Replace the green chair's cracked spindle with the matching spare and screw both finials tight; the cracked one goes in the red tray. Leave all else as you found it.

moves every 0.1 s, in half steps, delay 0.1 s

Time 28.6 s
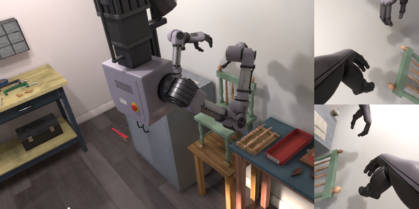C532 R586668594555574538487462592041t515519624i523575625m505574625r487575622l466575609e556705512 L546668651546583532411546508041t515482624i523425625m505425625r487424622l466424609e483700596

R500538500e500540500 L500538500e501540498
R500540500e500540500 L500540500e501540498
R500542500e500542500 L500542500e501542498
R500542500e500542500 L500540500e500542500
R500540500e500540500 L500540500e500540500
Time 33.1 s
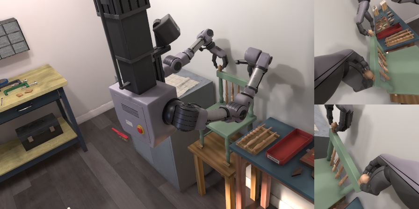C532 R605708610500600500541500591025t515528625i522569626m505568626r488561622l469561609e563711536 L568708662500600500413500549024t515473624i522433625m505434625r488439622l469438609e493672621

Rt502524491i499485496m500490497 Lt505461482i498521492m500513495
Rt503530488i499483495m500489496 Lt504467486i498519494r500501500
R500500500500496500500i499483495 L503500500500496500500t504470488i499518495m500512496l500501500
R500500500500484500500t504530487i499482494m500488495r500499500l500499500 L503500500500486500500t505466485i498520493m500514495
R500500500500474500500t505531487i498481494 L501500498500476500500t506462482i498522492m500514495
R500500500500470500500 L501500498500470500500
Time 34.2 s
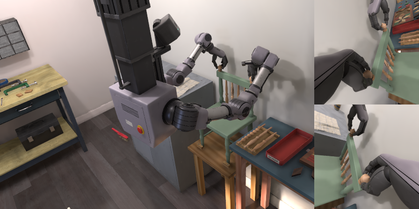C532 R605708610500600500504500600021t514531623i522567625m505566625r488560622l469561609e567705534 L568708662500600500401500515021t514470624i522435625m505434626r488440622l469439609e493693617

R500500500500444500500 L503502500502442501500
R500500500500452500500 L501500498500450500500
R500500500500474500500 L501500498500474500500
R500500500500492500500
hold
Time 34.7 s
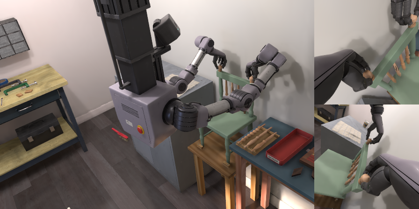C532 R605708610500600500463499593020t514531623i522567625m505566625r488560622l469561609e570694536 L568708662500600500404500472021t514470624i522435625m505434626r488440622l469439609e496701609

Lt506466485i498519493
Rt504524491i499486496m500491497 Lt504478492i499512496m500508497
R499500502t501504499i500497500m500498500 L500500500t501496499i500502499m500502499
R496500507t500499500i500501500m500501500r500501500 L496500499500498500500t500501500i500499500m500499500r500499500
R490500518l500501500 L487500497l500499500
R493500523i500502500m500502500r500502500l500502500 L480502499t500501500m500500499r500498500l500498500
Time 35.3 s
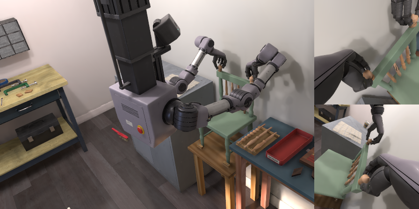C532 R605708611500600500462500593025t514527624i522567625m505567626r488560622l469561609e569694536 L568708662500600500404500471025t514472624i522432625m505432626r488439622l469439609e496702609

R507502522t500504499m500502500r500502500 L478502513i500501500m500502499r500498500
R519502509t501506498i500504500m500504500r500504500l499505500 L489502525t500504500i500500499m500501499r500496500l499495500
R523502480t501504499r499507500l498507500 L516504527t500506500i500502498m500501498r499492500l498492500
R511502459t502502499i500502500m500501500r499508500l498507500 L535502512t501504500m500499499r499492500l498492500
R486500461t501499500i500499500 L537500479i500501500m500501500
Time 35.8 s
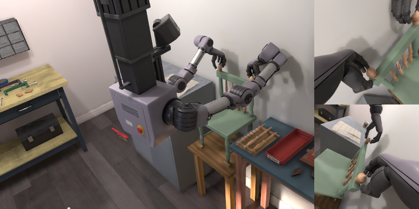C532 R608708611500600500462500593031t514525624i523572625m505571626r487567622l468568609e570689537 L568708666500600500404500472032t514476624i523429625m505429625r487433622l468432609e495700611

R460500470 L522500456r500498500
R450502472t500499501i499493499 L507502440t504493500m500501500
R455504482t500499501 L492502442t504491500
R469504505m500493498 L473500464t501496500
R489502528m500498499r501492499 L467500492t499500500
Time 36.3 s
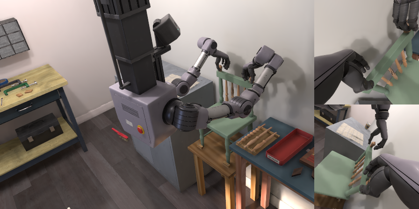C532 R598708605500600501462499593032t515523624i523570625m505571626r487576622l467571609e568703534 L570708654500600500404500472031t516476624i523429625m505430625r487429622l467429609e498702603

R514500542i500501500 L473500525t499501500
R536498544m500501500r500499500 L478500550r500506499
R545500531r500501500 L480500557r501510498
R545500510 L490502555r501508498
R534500479t497508499 L518504540i500503500m500510498r500501500
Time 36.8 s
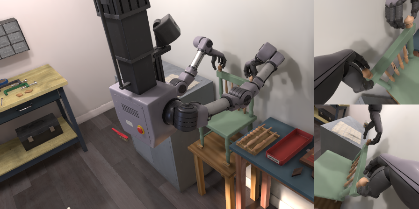C532 R605708613499600500463500593038t517517625i523571625m505570625r487570622l467571609e569691538 L565708662501600500404501472037t515476624i523425626m505424626r487430621l467429609e495704608

R514500459t498506499 L537504516m500504499
R484502460t500501499 L537500479m500501500r500498501
R460502470i500496500 L524500454m500499501
R450502472t501499500i499492499 L507502440
R453504481i500496500 L492502442t504491499m500499500
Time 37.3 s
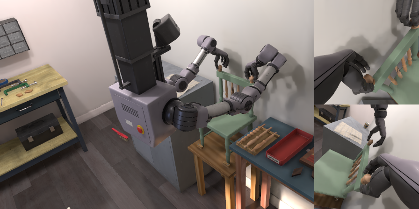C532 R602708607500600501462499593035t515524624i523571625m505576626r487572622l467571609e570698535 L571708660500600500404500471036t513482625i523430625m505430625r487430622l467429609e497698608

R468504504i500499500m500493499 L475500465t502496500
R489504528i500501500m500498500r501492499 L468500494t500499500
R515500544r501494499 L473500525t499501500
R534498543m500501500r500499500 L479500548
R545498531r500501500 L480502557r501510498
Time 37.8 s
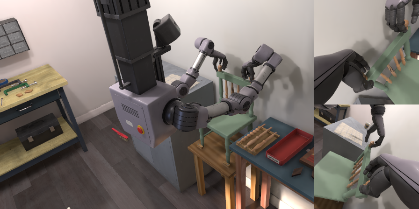C532 R600708611500600500462500593031t515523624i523570625m505569625r487569621l467571609e567699537 L567708656501600500404501472033t515476624i523430625m505427626r486422623l467429609e497705603

R545500510t497502500 L490502555m500506499r501508498
R535502480t496507499 L518504540m500510498r500502500
R514500459t498506499 L537504516r500499500
R484500460t500501500 L537500479m500501500r500498501
R460498470 L524496454m500499501
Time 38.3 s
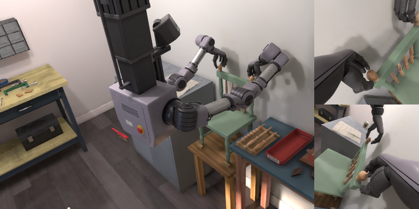C532 R608707609500600501462499593034t514524624i523577626m505570625r487571622l467571609e571690536 L570708665500600500404500471034t513480624i523430626m505431625r487431621l467429609e496698611

R448500474i499492499 L507498440t503494500r500499500
R453500481i500497500m500493499 L492498442t504491500m500499500
R468500504m500493499 L473498464t502496500
R488502526i500501500m500498500r501492499 L468500494t500499500
R513498543m500501500r501494499 L475498526t499501500
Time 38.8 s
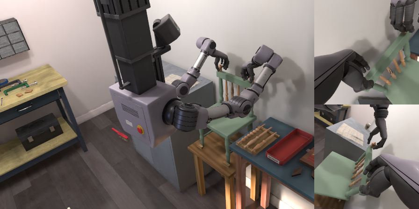C532 R597707606500600500462500593031t515523624i523570625m505569625r487572622l467571609e568703534 L568707653501600500404501472031t516476625i523430626m505430625r487426622l467429609e498704602

R534496543r500499500 L478498550
R546498532m500501500r500501500 L480500557r501509499
R546500508 L491502553r501508499
R534500479t497507499 L520502541m500510498r500502500
R511500459t499505499 L537502516m500504499r500499500
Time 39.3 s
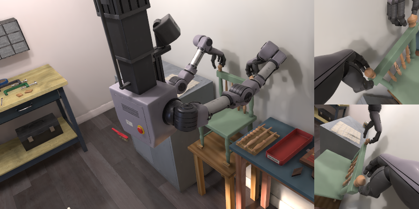C532 R607707613499600500462500593034t515521625i523570625m505571625r487570622l467571609e570687538 L566707664500600500404500472034t515477625i523426626m505428625r487431621l467429609e495702610

R484500460t500501500 L535502480m500501500
R461502472 L524500454m500499501
R450504472i499493499 L507502440t503494499m500499500
R455504482m500493499 L492502442t504491499m500499500
R466504505i500499500m500493499 L475502462t502497500
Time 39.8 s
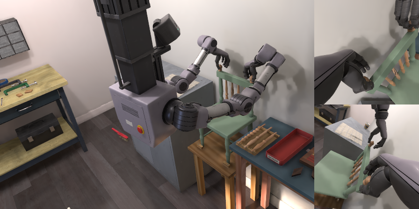C532 R600706605501600501462499593033t515523624i523570625m505573626r487577622l467571609e569700534 L571707656500600500404500472033t514478624i523430626m505430625r487430622l467429609e498699606

R488504526m500498499r501492499 L468500494
R514500542i500501500 L474500527t499501500
R532500536m500501500r500499500 L483502547t499501500
R535504509r500501500 L500506545r501509499
R529508488 L508510533m500505499r501507499
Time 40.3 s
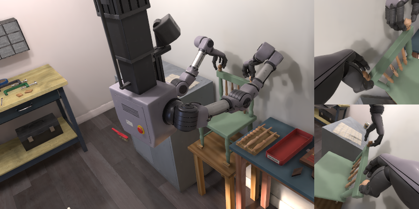C532 R602707612499600500462500593034t517521625i523570625m505570625r487570621l467571609e568695538 L567706659501600500404501472035t515477624i523430626m505424626r487428622l467429609e497704606

R516506490 L507508517m500506499r500501500
R505500497
Lm500501500r500498500
Lm500499500
R498500499500512500500 L500500500500514500500
R499498502500544500500 L502498501500546500500
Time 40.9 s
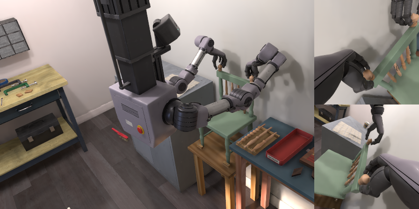C532 R605708610500600500462500593032t515523624i523571625m505570625r487571621l467571609e570693537 L568708662500600500404500471032t515477625i523430626m505431625r487429622l467429609e496701609

R499498502500570500500 L502498501500570500500
R496498502500578500500 L499496502500578500500
R499500502500572500500t500503500i500498500m500498500r500498500l501497500 L499498502500572500500t500497500i500503500m500502500r500503500l501503500
R500500500500556500500t500505500i500496500m500496500r500495500l501495500 L500498503498558499500t500494500i500505500m500505500r500505500l501505500
R500500500500542500500t500505500m500496500 L500498503498544499500t500495500
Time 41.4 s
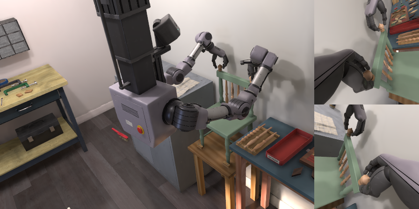C532 R604707610500600500520500598031t515524624i523570625m505570625r487570621l467570609e566707535 L568708662499600501404499529031t515477625i522431626m505430625r487430621l467429609e493687619

R500500500500526500500i500496500m500497500 L499498502500524500500t500495499i500503499m500501500r500503500
R500500500499508502500t501508498m500499499r500496500l501497500 Lt501488497i499507498m500501499r500504500l501504500
R500500500499488502500t502518495i499493498m500497499 L500500500500488500500t502482494i499511497m500504498
R500498500500472500500t503522493i499490497m500495498 L502498501500472500500t501484495i499510497r500503500
R500498500501466498500t502519494i499491497 L501496498500464500500i499510497m500505498r500502500l500502500
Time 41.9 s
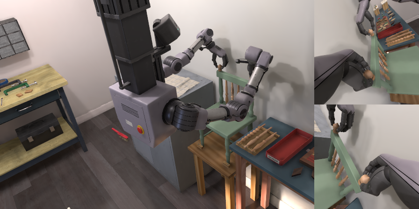C532 R604707610500600500536500593023t515529624i522567625m505567625r488563621l468564609e564709536 L568707662499600500411499546023t515471624i522434625m505433625r488437622l468436609e493676621

R502496501500456500500t502517495m500493498r500499500l500498500 L501496498500454500500t501486496r500502500
R502496501500430500500t502515496m500494499 L503496500501428498500t502486496
R503494500500414500500t502514496i499492498r500499500 L503494500501410498500t503487497i499509498m500505499
R503494500502416501500t502513496i499493498m500495498 L503494500500412500500
R503494503501426498500t501511497i500494499m500495498 L503492500500422500500t502488497i499508498
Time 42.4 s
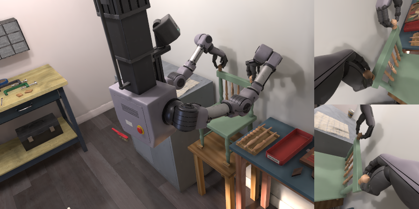C532 R605707610500600499482500598022t515530624i522567625m505567626r488562621l469562609e569699536 L568707662500600500400500490022t514471624i522434625m505433625r488439621l469438609e495698612

R502494501501442498500t501509498i500495499m500496499 L503492500500440500500t502491497i499507498m500503498
R500494500500470500500t500508498m500497499 L503494500503470500500t502494498i500505499m500502499
R502494501500492500500t500507498i500495499 L502494501503492500500t502496499
Rt501506498i500496499 Lt502495499
Rt501505499i500497499m500497499 Lt501494499m500503499
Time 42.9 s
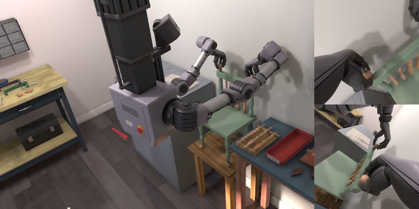C532 R605707610500600500443500582023t515529624i522567625m505567626r488562621l469562609e570682538 L568707662500600500414500450023t515471624i522433626m505433625r488439621l469438609e498702604

R502496501t500503499i500498499m500498499 Lt501496499i500503499m500502499
R500500500t500501500i500499500m500499500 L502498501t500499500i500501500m500501500
R500502500500504500500t499500500i500501500m500501500r500501500l500501500 L502500501500502500500t500501500i500499500m500499500r500499500l500499500
R500502500500506500500t500499500 L500502500499506502500
R500504500500520500500i500501500m500502500r500502500l500502500 L500504500499522502500t500501500i500498500m500498500r500498500l500498500
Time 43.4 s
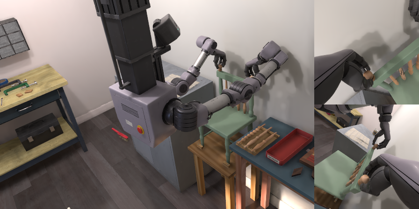C532 R605707610500600500445500583025t515527625i522568625m505567626r488562621l469562609e570683538 L568707662500600500413500451026t515473625i522433626m505432625r488439621l469437609e498702605

R502502501500550500500t500499500i500502500r500502500l500502500 L499504502500552500500i500498500m500498500r500498500
R499504502500572500500t500497500i500504500m500503500r500504500l499504500 L497502503500574500500t500503500i500497500m500497500r500497500l499497500
R497502500500588500500 L497500503500590500500t500503499m500498500
R497500500500590500500t500503500i500498500m500497499r500501500l500501500 L499500502500594500500t500497500i500504500m500502500r500498500
R499498502502574501500i500495500m500495500 L499500502498578499500m500505500
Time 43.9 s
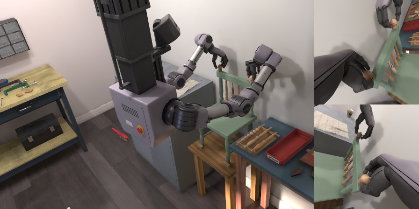C532 R605707610500600500501500600032t515524624i523571625m505571626r488566621l468567609e568702535 L568707662499600501400499510032t515476624i523430626m505429625r488435622l468434609e495696614

R499498502502552501500m500495500 L499498502498554499500m500505500
R500498500500538500500i500499500m500500499r500498500l500499500 L500500500498540499500t500497499i500504499m500500499r500502500l501503500
R499500502500522500500t502510498i500497499m500498499l500498500 L500500500498524499500t501491497i499506498m500500499r500503500
R499500502499506502500t502516495i500494498m500497498r500498500 L500500500500506500500t501488497i499507498m500501499
R500498500499484502500 L500498500500484500500
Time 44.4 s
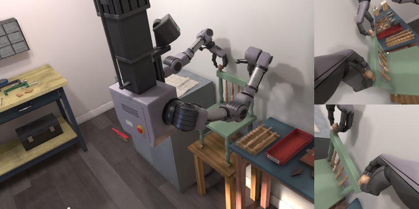C532 R604707610500600501539499592024t514528625i522567625m505567625r488564621l468565609e563710536 L568707662500600500413500549024t515472624i522434626m505432625r488437622l468436609e493673621

R502496501500468500500t502515496i499493499m500495499r500498500l500498500 L501498498500468500500t501488497i499509498m500503500r500501500l500501500
R502496501501464498500t502515496i499493498 L501498498500464500500t502488497r500501500
R502496501500450500500t502516496i499492498 L503496500500448500500t502486496i499510497m500504499r500502500l500502500
R502494501500424500500t502515496i499493498 L503496500500420500500t503486496
R503494500500412500500t502513497i500495499m500496499 L501494498500408500500t502487497i499509498
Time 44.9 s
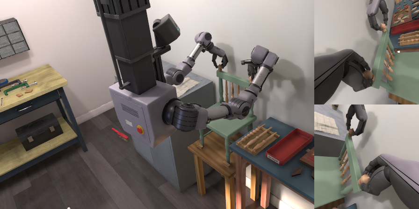C532 R605707610500600500503500600022t514529624i522566625m505566625r488562621l469563609e566705535 L568707662500600500401500513023t514471624i522434626m505433625r488439622l469438609e493690618

R503494500501418498500t502510497i500496499m500497499 L501494498500414500500t503489497i499508498r500501500
R502492501501428498500t501507498i500497499m500498499 L503494500502426501500t503491498i499507498m500503499
R502492501500450500500t500505499i500498500 L503494500502450501500t503493498
R500494500500480500500t500505499 L503492500502480501500t502495499i499506498m500503499
hold
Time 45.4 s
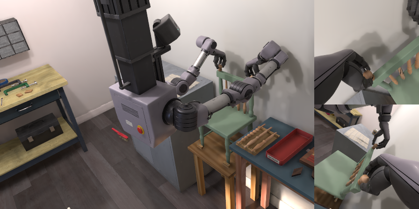C532 R605706610500600500444500583023t515529625i522568626m505567626r488562621l469563609e570683538 L568707662500600500413500450023t515471624i522434626m505433625r488440621l469439609e498702605

Rt500504499i500498499m500499499
Ri500499499 Lt501495499m500502499
R502500501t500502500i500499500m500499500 L500496500t501498500i500502500m500501500
R502502501t500499500i500500501m500500501 L500500500t500500499i500499500m500499500
R500504500500504500500r500501500l500501500 L502502501500504500500t500501500r500499500l500499500
R500506500500508500500t500499500i500501500m500501500 L502502501500508500500i500499500m500499500
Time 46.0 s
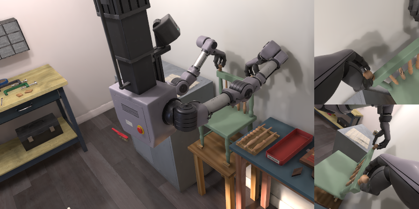C532 R605706610500600500444500583025t515527625i522568626m505567626r488562621l469563609e570682538 L568707662500600500413500450025t515472624i522432626m505432625r488440621l469439609e498701605

R500504500500530500500t500499500i500502500m500502500r500502500l500502500 L499502502500530500500t500501500i500499500m500499500r500498500l500498500
R500502500500558500500t500498500i500503500m500503500r500503500l499503500 L497502500500560500500t500501500i500497500m500498500r500497500l499497500
R497502500500576500500t500496500i500504500m500503500r500504500l499504500 L499502502500580500500t500503500i500497500m500497500r500497500l499497500
R497500500500590500500i500502500r500504500l499504500 L497502503500594500500m500499500
R499498502502586501500t500504499i499494499m500495499r500500501l500500499 L497498503498590499500t500497500i500505500m500504500r500498500l500498500
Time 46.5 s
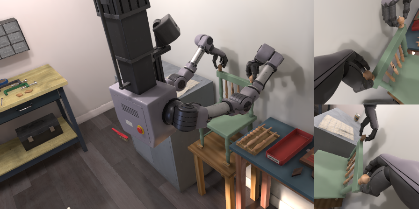C532 R605707610500600500488500599032t515524625i523572626m505571626r488566621l468567609e569699536 L568707662499600501400499496031t515475624i523429626m505429625r488437622l468435609e495698612

R499498502502568501500t501510498m500496499r500499500l500499500 L497498503498572499500m500505500
R499498502500548500500t500502500i500497500m500498500r500499500l500499500 L500500503498552499500t500498500i500503499m500502500
R500500500500534500500i500499500m500498500r500499500 L500500500500536500500t501493498i500504498m500501499r500502500l501503500
R499500502500518500500t501507499i500495499r500496500l501496500 L498500499500518500500t501488497i500506498m500501499r500503500
R500500500499498502500t502516495i499491497m500496498 L501500498500498500500t501484496i499509498m500504499
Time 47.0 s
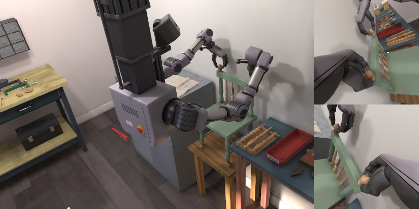C532 R604707610500600501539499592026t514526625i522567626m505567626r488566622l468566609e564710536 L568707662500600501412499548024t515472624i522433625m505432625r488436622l468435609e493675621

R500498500499478502500t502516495m500496498 L503498500500478500500t502479493i499512497m500506498
R501498498500468500500t501510498i500495499m500497499 L501498498500466500500t503479493i499513497
R503496500501462498500t501508498r500499500l500499500 L501498498500460500500t503481494i499511497r500501500l500501500
R503496500500440500500 L501496498500438500500t503483495
R503496500500416500500 L501496498500412500500t503486496i499509498m500505499
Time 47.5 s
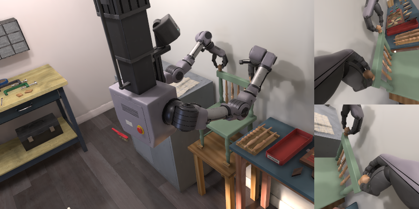C532 R604707610500600500514500599023t515528624i522566625m505566625r488561622l469562609e566707535 L567707662499600500403499524022t514470624i522434625m505433625r488438622l469437609e493687619

R503494500500414500500 L504494498501408498500t502488497i499508498m500504499
R503494500501424498500 L503494500500420500500t502490497i499507498
R503494500501432498500t500508498 L503494500500432500500t502491498i499506499m500503499
R502494501501458498500t499507499i500495499m500498499 L503494500503458500500t502493499
R502494501500486500500t499506499 Lt502494499i500505499
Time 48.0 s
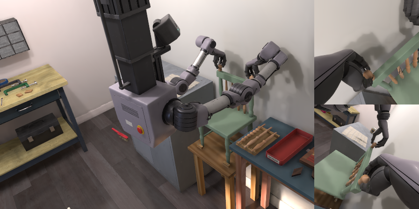C532 R605707610500600500445500584023t515528624i522566626m505567625r488561622l469562609e570686538 L568707662500600500412500452023t514471624i522433626m505433625r488439621l469438609e497701606

Rt499505499i500496499 L502494501500498500500t502494499m500502499
Rt500504499i500497499m500499499 Lt501496499i500504499m500501499
Rt500502499i500498499 Lt501497499i500503499
Rm500499500 Lt501498499i500502499
R502498501t500501500i500499500m500499500 L500498500t500499500i500501500m500501500
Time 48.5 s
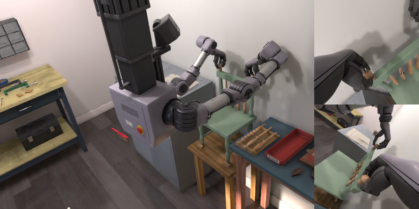C532 R605706610500600500444500583024t515528624i522567625m505567625r488561622l469562609e570682538 L568707662500600500414500450024t515472624i522433626m505432625r488439621l469438609e498701605

R500502500500502500500t500500501i500500501m500500501 L500502500t500499500i500499500m500500501
R500504500500504500500m500501500r500501500l500501500 L500504500500504500500t500501500m500499500r500499500l500499500
R501504498500512500500t500499500i500501500r500502500l500502500 L500504500500512500500i500499500m500499500r500498500l500498500
R500504500500538500500i500501499m500502499r500502500 L500504500500540503500t500501500i500499500m500498500r500498500
R500504500500564500500t500497499i500504499m500504500r500504500l499503500 L499502502499568502500t500503500i500497500m500496500r500496500l499497500
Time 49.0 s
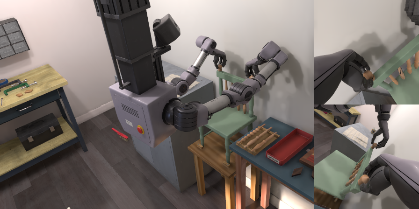C532 R605707610500600500451500587026t515526625i522568626m505568625r488562622l469563609e570685538 L568707662500600500410500457027t515474624i522432626m505432625r488438621l468437609e497702605

R499502502500580500500t500496499i500504499l499503500 L497500503500584500500t500503500i500496500l499497500
R499500502500590500500t501500500i500500499m500500501r500502500 L499500502500594500500t500499500i500501500m500501500r500498500l500498500
R497500500500584500500t501504500i500496500m500495500 L499498502498586499500t500496500i499505500m500505500
R499498502502560501500i500497500 L499498504498562499500
R499498502502546501500i500497500m500496499 L500500503498548499500i500503499m500501499
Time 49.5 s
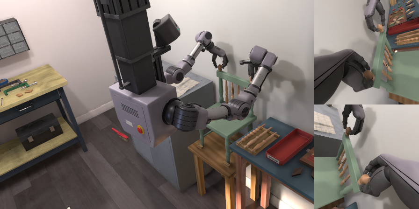C532 R605707610500600500523500597027t515526624i522568625m505568626r488566622l468567609e566707535 L568707662499600500405499532026t515473624i522432626m505432625r488434622l468434609e493688618

R499498502500528500500t500503499i500499500m500499499r500498500l501498500 L500500500498530499500t501492498i500505498m500501499r500504500l501503500
R499500502500512500500t501512497i500495499m500497499r500497500l501497500 L498500499500512500500t501486496i499507498m500502499
R500498500500492500500t502520494i499492498m500495498 L500498500500492500500t501484495i499508498m500503499
R500498500500474500500t503522493i499491497m500494498 L503498500500474500500t502483495i499510497m500504499
R503496500500466500500i499491497m500493498r500499500l500499500 L503498500501466498500t502484495
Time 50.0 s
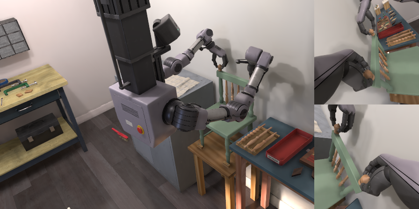C532 R604707610500600501534500594022t515529624i522566625m505567625r488563622l468564609e564710536 L567707662499600500410500544022t514470624i522433625m505432625r488438621l468437609e493675621

R502496501500460500500t502519494r500499500 L501496498501458498500l500501500
R502496501498438499500t502518495i499491498 L503496500500434500500t502485496i499509498m500504499
R503494500500414500500t502517495i499492498m500494498 L503494500500410500500
R503494500500414500500t502515496i499493498 L503494500500410500500
R503496500500424500500t502512496i500494498m500495498 L503496500500420500500t502488497i499509498
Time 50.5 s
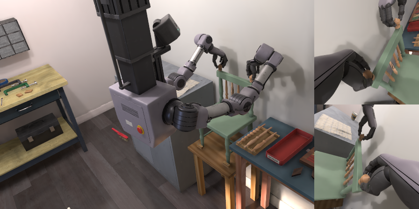C532 R605706610500600500477500597022t515530624i522567625m505567625r488562622l469563609e568699536 L568707662500600500401500485022t514470624i522433625m505432625r488438621l469437609e495697613

R502498501500438500500t502510498i500495499 L501498498500436500500t502491498i499507499m500503499
R500500500500466500500t501509498 L501498498502464501500t502492498i500506499
Rt501510498i500494499 L501498498502488501500t502493498
R500502500500500500500 L499500502t501494498i500505498m500502499
Rt501510497i500495499m500496499 L500500500t501495499i500504499
